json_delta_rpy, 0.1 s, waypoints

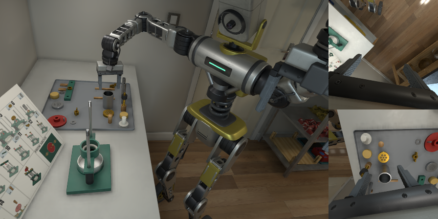R 306 -407 175, 0 0 -100, 94 -35 0, 72. L 415 342 535, 0 0 -100, 0 100 0, 110. Base. Camera 813 385 739, -62 -53 -57, -72 67 17

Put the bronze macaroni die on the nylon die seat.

{"right": {"position": {"x": -0.4, "y": -0.2, "z": -26.3}, "rotation": {"roll": 1.0, "pitch": -0.7, "yaw": 3.4}}, "left": {"position": {"x": -0.1, "y": 0.2, "z": 0.6}}, "base": {"forward": -0.6, "left": 0.0, "turn_left": 0.0}}
